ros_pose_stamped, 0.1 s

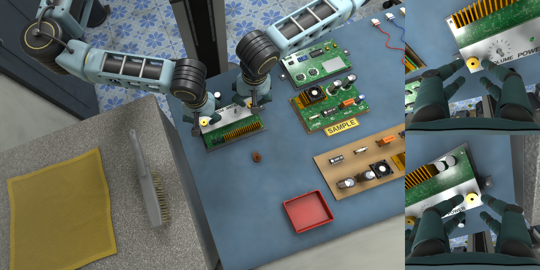R 448 -70 54, -8 2 -100, -24 -97 0, 28, tips 18 -22 131, 19 22 131, -19 22 131, -19 -22 131. L 426 77 54, -8 2 -100, -24 -97 0, 28, tips 18 22 131, 19 -22 131, -19 -22 131, -19 22 131. Base. Camera 731 -40 660, -35 -7 -93, 19 97 -14
right_pose: {position: {x: 0.4476, y: -0.0702, z: 0.0536}, orientation: {x: -0.992, y: 0.121, z: 0.040, w: 0.005}}
right_gripper: {position: 0.0281}
right_thumb: {thumb_x: 0.0182, thumb_y: -0.0223, thumb_z: 0.1310}
right_index: {index_x: 0.0186, index_y: 0.0220, index_z: 0.1314}
right_middle: {middle_x: -0.0186, middle_y: 0.0219, middle_z: 0.1311}
right_ring: {ring_x: -0.0186, ring_y: -0.0215, ring_z: 0.1309}
left_pose: {position: {x: 0.4259, y: 0.0770, z: 0.0543}, orientation: {x: -0.992, y: 0.118, z: 0.043, w: 0.004}}
left_gripper: {position: 0.0277}
left_thumb: {thumb_x: 0.0185, thumb_y: 0.0222, thumb_z: 0.1311}
left_index: {index_x: 0.0186, index_y: -0.0217, index_z: 0.1308}
left_middle: {middle_x: -0.0186, middle_y: -0.0218, middle_z: 0.1310}
left_ring: {ring_x: -0.0186, ring_y: 0.0219, ring_z: 0.1307}
base: {forward: 0.0000, left: 0.0000, turn_left: 0.000}

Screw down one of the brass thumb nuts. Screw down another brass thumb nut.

right_pose: {position: {x: 0.4482, y: -0.0809, z: 0.0535}, orientation: {x: -0.981, y: -0.189, z: 0.041, w: -0.007}}
right_thumb: {thumb_x: 0.0182, thumb_y: -0.0221, thumb_z: 0.1309}
right_index: {index_x: 0.0186, index_y: 0.0226, index_z: 0.1313}
right_middle: {middle_x: -0.0186, middle_y: 0.0214, middle_z: 0.1311}
right_ring: {ring_x: -0.0186, ring_y: -0.0215, ring_z: 0.1310}
left_pose: {position: {x: 0.4265, y: 0.0662, z: 0.0537}, orientation: {x: -0.981, y: -0.190, z: 0.042, w: -0.009}}
left_thumb: {thumb_x: 0.0185, thumb_y: 0.0224, thumb_z: 0.1311}
left_index: {index_x: 0.0186, index_y: -0.0208, index_z: 0.1305}
left_middle: {middle_x: -0.0186, middle_y: -0.0222, middle_z: 0.1311}
left_ring: {ring_x: -0.0186, ring_y: 0.0221, ring_z: 0.1307}
base: {forward: -0.0001, left: -0.0001, turn_left: 0.000}
